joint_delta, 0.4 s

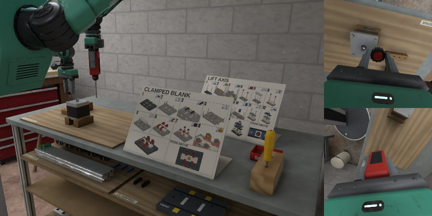R joints 132 28 -127 125 -64 60 -33, 437 -108 353, -1 1 -100, 93 36 -1, 42. L joints 88 37 -104 110 -97 77 -116, 526 135 191, 0 1 -100, 18 98 1, 39. Torso joints 807. Base. Camera -552 -855 490, 89 37 -28, 38 -92 0

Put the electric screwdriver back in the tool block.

R509701507586438605611487 L482436501471488494539481 B500500500
